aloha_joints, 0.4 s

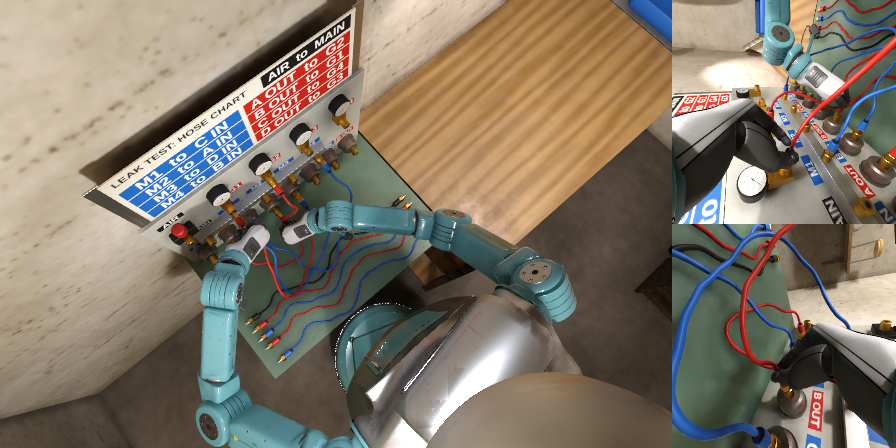R joints 41 10 -51 81 37 -49 -52, 548 20 935, 58 -3 -81, 6 100 0, 0, tips 15 40 125, 17 53 126, 7 45 62. L joints 52 33 -37 106 60 -67 -57, 555 120 1136, 68 0 -73, 0 100 0, 4, tips 15 -33 124, 16 -60 126, 7 -44 74. Torso joints 411. Base. Camera 235 106 2104, 19 -16 -97, -64 -77 0
[0.912, 0.583, -0.649, 1.859, 1.053, -1.176, -0.987, 0.05, 0.015, -0.033, 0.124, 0.016, -0.060, 0.126, 0.007, -0.044, 0.074, 0.718, 0.180, -0.889, 1.410, 0.641, -0.854, -0.913, 0.00, 0.015, 0.040, 0.125, 0.017, 0.053, 0.126, 0.007, 0.045, 0.062, 0.411, 0.000, 0.000, 0.000]

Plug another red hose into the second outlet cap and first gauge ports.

[0.910, 0.582, -0.650, 1.859, 1.045, -1.173, -0.986, 0.00, 0.015, -0.039, 0.124, 0.016, -0.056, 0.126, 0.007, -0.044, 0.074, 0.718, 0.179, -0.890, 1.409, 0.642, -0.855, -0.913, 0.04, 0.015, 0.029, 0.125, 0.015, 0.064, 0.125, 0.007, 0.043, 0.073, 0.411, 0.000, 0.000, 0.000]
